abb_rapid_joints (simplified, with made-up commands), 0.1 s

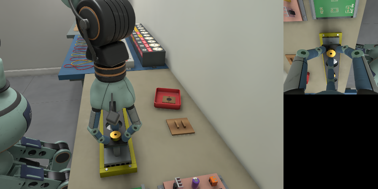R joints 58 26 101 12 48 164, 249 -424 102, 0 0 -100, -65 76 0, 33, tips 0 -24 146, 21 13 147, -21 12 146. Torso joints 197. Base. Camera 142 -744 414, 41 75 -52, 88 -47 1
MoveAbsJ [57.9,26.3,100.6,11.8,47.9,164.3], v10, fine, tool0;
g_MoveTo 33.0;
Set_thumb [0.0,-24.2,146.3];
Set_index [21.4,12.8,146.6];
Set_middle [-21.0,12.5,146.3];
Set_torso [197.4];
Set_base [0.0,0.0,0.0];

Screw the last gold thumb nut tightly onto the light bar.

MoveAbsJ [57.9,26.2,100.7,11.7,47.7,137.5], v10, fine, tool0;
g_MoveTo 33.2;
Set_thumb [0.0,-23.9,146.4];
Set_index [22.0,13.2,146.7];
Set_middle [-21.0,12.8,146.4];
Set_base [-0.1,0.1,0.0];
